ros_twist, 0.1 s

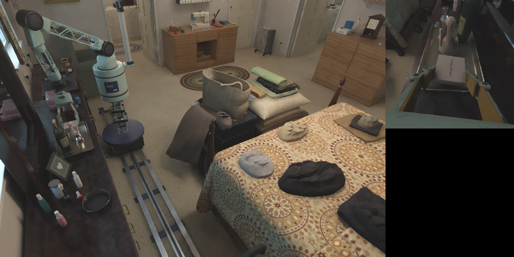R 634 -325 59, 65 11 -75, 16 -99 -1, 93. Base. Camera 2297 221 1135, -76 22 -61, 27 96 0

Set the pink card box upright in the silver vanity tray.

twist: {linear: {x: 0.002, y: -0.003, z: -0.012}, angular: {x: -0.03, y: 0.00, z: 0.02}}
gripper: {position: 0.091}
cmd_vel: {linear: {x: 0.000, y: 0.000}, angular: {z: 0.00}}
